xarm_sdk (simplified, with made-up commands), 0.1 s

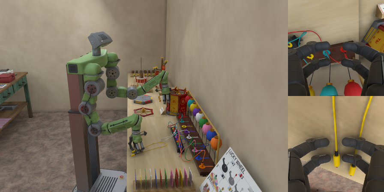R 365 -199 -3, 0 0 -100, 74 -68 0, 21, tips 18 -19 131, 18 18 130, -18 19 130, -18 -18 131. L 526 336 181, 14 4 -99, -1 100 4, 21, tips 18 18 131, 18 -19 131, -18 -18 131, -18 18 131. Base. Camera 738 -1773 1019, -18 92 -34, 98 19 0
right.set_servo_cartesian([364.5, -199.0, -2.6, -179.9, 0.0, 47.4])
right.set_gripper_position(142)
right.move_thumb(18.3, -18.7, 130.6)
right.move_index(18.4, 18.3, 130.3)
right.move_middle(-18.4, 18.9, 130.4)
right.move_ring(-18.4, -18.4, 130.6)
left.set_servo_cartesian([525.7, 336.4, 181.3, 177.6, 8.3, -179.9])
left.set_gripper_position(141)
left.move_thumb(18.3, 18.3, 130.8)
left.move_index(18.4, -18.6, 130.7)
left.move_middle(-18.4, -18.4, 130.9)
left.move_ring(-18.4, 18.3, 130.7)
base.move(0.0, 0.0, 0.0)

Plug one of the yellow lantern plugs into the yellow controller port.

right.set_servo_cartesian([364.4, -199.2, -3.0, -179.9, 0.0, 47.4])
right.set_gripper_position(123)
right.move_thumb(18.3, -16.7, 130.6)
right.move_index(18.4, 16.3, 130.3)
right.move_middle(-18.4, 15.9, 130.4)
right.move_ring(-18.4, -15.4, 130.6)
left.set_servo_cartesian([525.9, 336.2, 181.3, 177.6, 8.2, -179.9])
left.set_gripper_position(140)
left.move_thumb(18.4, 18.7, 130.8)
left.move_index(18.4, -19.2, 131.0)
left.move_middle(-18.4, -18.3, 130.9)
left.move_ring(-18.4, 18.7, 130.8)
base.move(-0.1, 0.0, 0.0)
